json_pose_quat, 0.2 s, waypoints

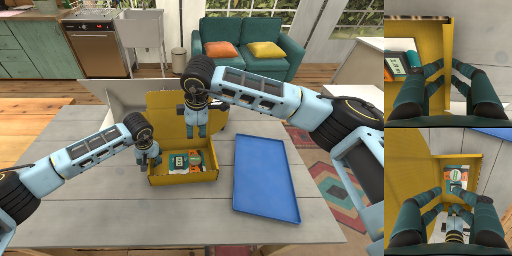R 501 -45 998, 22 0 -98, -98 0 -22, 17, tips 19 -18 130, 19 15 130, -19 16 130, -19 -16 130. L 507 122 830, 14 0 -99, 0 100 0, 3, tips 19 9 131, 19 -10 131, -19 -10 131, -19 9 130. Base. Head -6 46. Camera 121 5 1393, 70 -8 -71, -10 -99 1
{"right": {"position": [0.501, -0.045, 0.998], "rotation": [0.077, -0.702, 0.704, -0.078], "gripper": 0.017, "thumb": [0.019, -0.018, 0.130], "index": [0.019, 0.015, 0.130], "middle": [-0.019, 0.016, 0.130], "ring": [-0.019, -0.016, 0.130]}, "left": {"position": [0.507, 0.122, 0.830], "rotation": [0.070, 0.001, 0.998, 0.001], "gripper": 0.003, "thumb": [0.019, 0.009, 0.131], "index": [0.019, -0.010, 0.131], "middle": [-0.019, -0.010, 0.131], "ring": [-0.019, 0.009, 0.130]}, "base": [0.000, 0.000, 0.000], "head": [-0.101, 0.800]}

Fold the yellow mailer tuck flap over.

{"right": {"position": [0.519, -0.039, 1.064], "rotation": [0.118, -0.696, 0.698, -0.122], "gripper": 0.026, "thumb": [0.019, -0.021, 0.131], "index": [0.019, 0.021, 0.132], "middle": [-0.019, 0.021, 0.131], "ring": [-0.019, -0.021, 0.131]}, "left": {"position": [0.507, 0.122, 0.829], "rotation": [0.070, 0.002, 0.998, 0.001], "gripper": 0.000, "thumb": [0.019, -0.014, 0.118], "index": [0.019, 0.028, 0.102], "middle": [-0.018, 0.028, 0.102], "ring": [-0.018, -0.028, 0.100]}}
